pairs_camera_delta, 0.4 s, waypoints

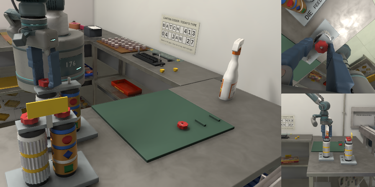R -284 -38 733, -6 91 41, -89 -24 39, 45. Camera 477, 7 -91 -41

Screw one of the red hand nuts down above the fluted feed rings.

position x=+2 y=+1 z=-3 rotation rx=+0.4 ry=-6.6 rz=-2.8 grip=-22
